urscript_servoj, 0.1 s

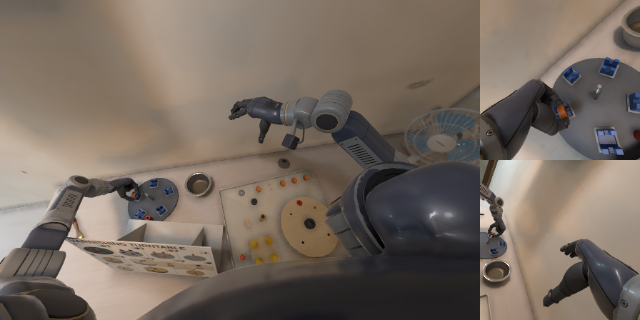R joints 79 63 -75 128 73 -56 3, 432 -149 421, 32 27 -91, 70 58 42, 96, tips 15 -12 123, 21 106 124, 4 106 125, -13 107 122, -28 104 102. L joints 52 53 -80 34 89 -56 -48, 521 383 40, -29 -11 -95, -89 40 23, 17, tips 14 -23 124, 15 -65 126, 7 -45 63, -10 -43 56, -22 -41 51. Torso joints 689. Base. Head -17 57. Camera 100 -21 787, 52 -16 -84, -30 -95 0
servoj([1.3762, 1.0953, -1.3029, 2.2422, 1.2808, -0.9808, 0.0447]) # right
rq_move(0) # right
set_thumb([0.015, -0.012, 0.123]) # right
set_index([0.021, 0.106, 0.124]) # right
set_middle([0.004, 0.106, 0.125]) # right
set_ring([-0.013, 0.107, 0.122]) # right
set_little([-0.028, 0.104, 0.102]) # right
servoj([0.9029, 0.9325, -1.3936, 0.5855, 1.5514, -0.9723, -0.8364]) # left
rq_move(209) # left
set_thumb([0.014, -0.023, 0.124]) # left
set_index([0.015, -0.065, 0.126]) # left
set_middle([0.007, -0.045, 0.063]) # left
set_ring([-0.010, -0.043, 0.056]) # left
set_little([-0.022, -0.041, 0.051]) # left
set_torso([0.689])
set_base([0.000, 0.000, 0.0000])
set_head([-0.3046, 0.9958])

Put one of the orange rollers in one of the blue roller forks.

servoj([0.9028, 0.9322, -1.3934, 0.5844, 1.5514, -0.9718, -0.8375]) # left
rq_move(200) # left
set_thumb([0.015, -0.020, 0.124]) # left
set_index([0.015, -0.068, 0.126]) # left
set_ring([-0.011, -0.043, 0.056]) # left
